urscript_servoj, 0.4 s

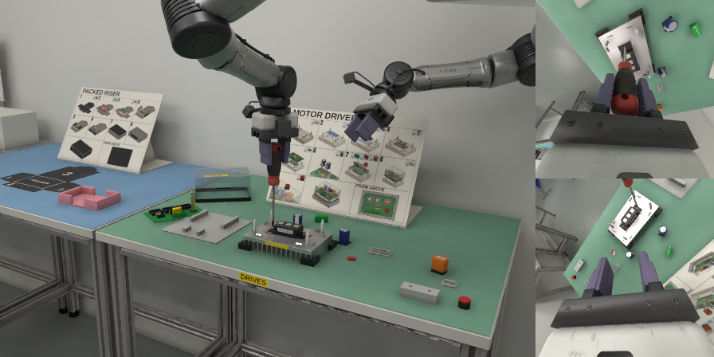R joints 36 32 -68 95 -99 50 -34, 428 -25 1107, -6 72 -69, 96 -14 -23, 42. L joints 54 38 -90 94 59 -71 -121, 457 192 1063, 0 0 -100, -4 -100 0, 33. Torso joints 690. Base. Camera -543 782 1349, 83 -48 -28, -49 -87 1
servoj([0.6314, 0.5551, -1.1917, 1.6649, -1.7358, 0.8724, -0.5964]) # right
rq_move(142) # right
servoj([0.9352, 0.6713, -1.5782, 1.6460, 1.0229, -1.2313, -2.1109]) # left
rq_move(166) # left
set_torso([0.690])
set_base([0.000, 0.000, 0.0000])

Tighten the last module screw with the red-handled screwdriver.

servoj([0.9668, 0.6987, -1.5577, 1.7161, 1.0449, -1.2847, -2.0639]) # left
rq_move(201) # left
set_base([0.000, 0.000, 0.0003])
